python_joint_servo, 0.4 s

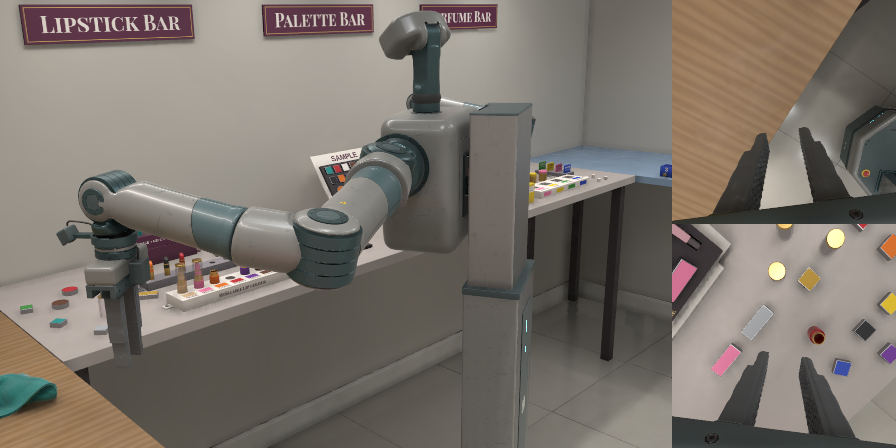R joints 102 110 -90 104 -91 102 -103, 279 -721 134, 0 0 -100, -99 -12 0, 36. L joints 107 103 -96 100 -92 102 12, 341 713 138, 0 0 -100, 26 -97 0, 36. Torso joints 685. Base. Camera -384 1532 622, 38 -89 -26, -92 -39 -3
right.servo_j([1.776, 1.926, -1.573, 1.815, -1.591, 1.774, -1.801])
right.gripper.move(0.036)
left.servo_j([1.873, 1.789, -1.667, 1.740, -1.601, 1.777, 0.214])
left.gripper.move(0.036)
torso.move(0.685)
base.move(0.000, 0.000, 0.000)

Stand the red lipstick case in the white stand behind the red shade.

right.servo_j([1.770, 2.028, -1.633, 1.791, -1.627, 1.705, -1.644])
left.servo_j([1.872, 1.789, -1.667, 1.740, -1.601, 1.776, 0.214])
